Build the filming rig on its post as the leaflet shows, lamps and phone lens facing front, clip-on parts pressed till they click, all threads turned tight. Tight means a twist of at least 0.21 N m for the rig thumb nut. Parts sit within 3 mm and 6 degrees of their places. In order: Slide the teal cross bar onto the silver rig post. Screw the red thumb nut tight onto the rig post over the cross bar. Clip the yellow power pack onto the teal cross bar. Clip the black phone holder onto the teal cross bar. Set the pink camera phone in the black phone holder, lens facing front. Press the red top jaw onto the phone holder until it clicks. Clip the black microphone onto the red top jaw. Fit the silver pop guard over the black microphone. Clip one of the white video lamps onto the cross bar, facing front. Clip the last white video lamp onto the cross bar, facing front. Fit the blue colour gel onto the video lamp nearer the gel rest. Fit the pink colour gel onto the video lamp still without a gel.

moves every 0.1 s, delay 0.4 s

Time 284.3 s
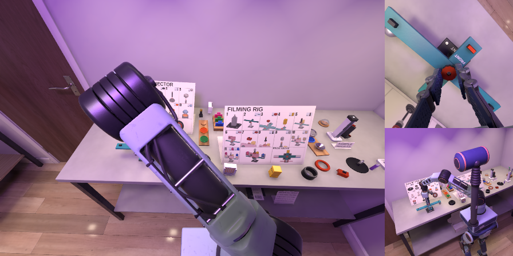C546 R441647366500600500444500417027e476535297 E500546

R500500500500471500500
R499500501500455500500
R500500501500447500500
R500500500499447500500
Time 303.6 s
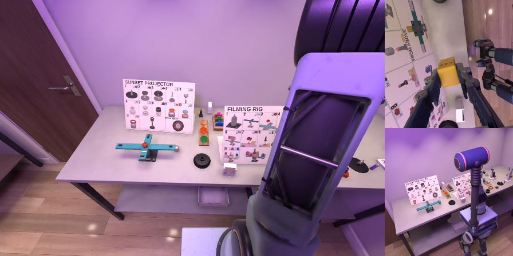C546 R594627342500600500510500400031e540508292 E500546

R442485527501484501500
R438487522500484501500
R437489516500483501500
R438495509500483501500
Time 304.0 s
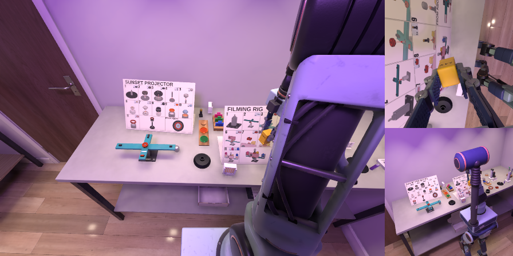C546 R574614356501600499533499406031e534506287 E500546

R436499505500483501500
R435504500500482501500
R436508499500481501500
R437510504500481501500
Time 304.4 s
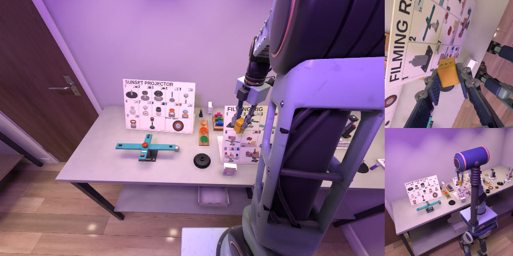C546 R547609365500600499556499417031e529506286 E500546

R437510511500482501500e476509515
R437511516500482501500
R438511519501483500500
R439510520501484501500
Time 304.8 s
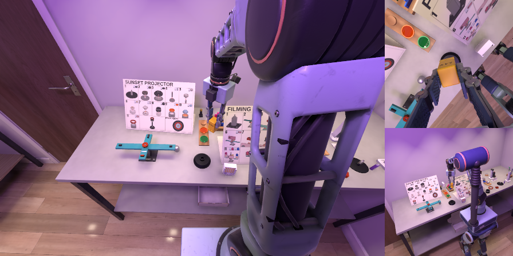C546 R516611366500600499579499439031e522507287 E500546

R439510520501484501500
R440510519501485501500
R441511519501486501500
R447511517501487501500
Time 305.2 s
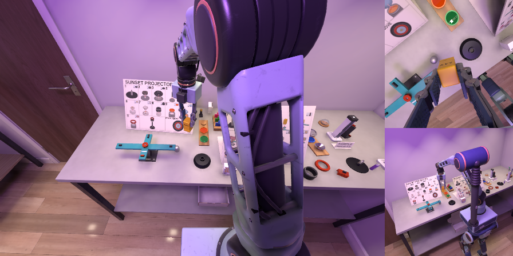C546 R492615372501600499591499459031e513512294 E500546

R455512515500489501500
R467517512500492501500
R477523509501494501500
R489522504501496501500
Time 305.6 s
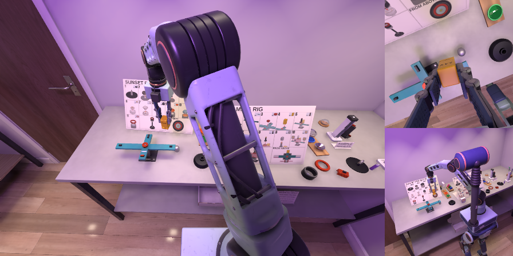C546 R465620380501600499598499481031e500523305 E500546

R497519501
R501511501
hold
R500499500500499500500
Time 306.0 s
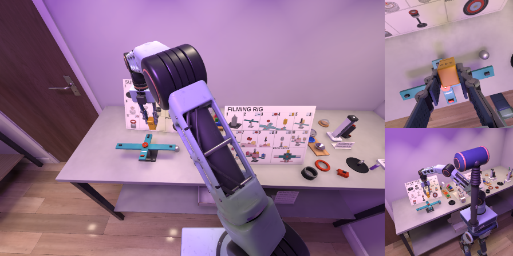C546 R448629385500600499600500496031e492535313 E500546

hold
hold
R490504494
R480509489
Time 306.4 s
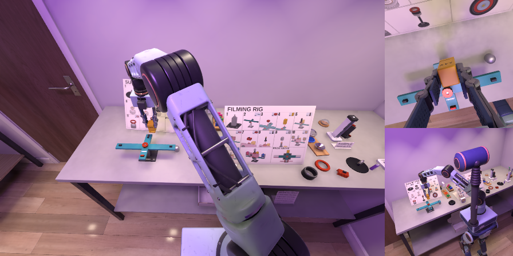C546 R448633385500600500600500496031e491536314 E500546

R482512490501500499500
R490513495
R497510499
R499506499
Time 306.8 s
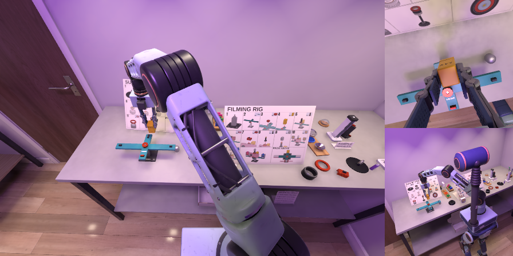C546 R446633384500600499600500497031e490536314 E500546

R500505499
R500505500
hold
hold
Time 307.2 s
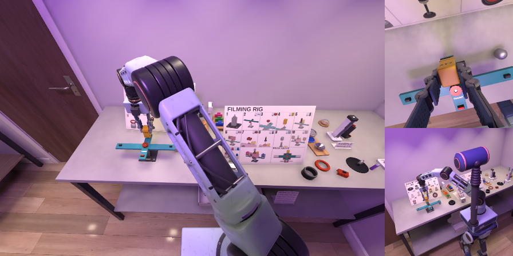C546 R441639382501600500600499497031e487538313 E500546

R500504500
R500506500
R500508500
R500510500
R500511500
R500513500
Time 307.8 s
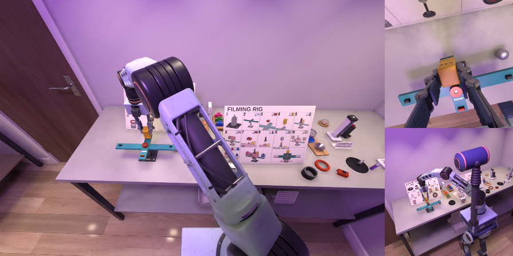C546 R441640382500600500600500497031e487539313 E500546

R500513500
R500514500
R500517500
R500519500
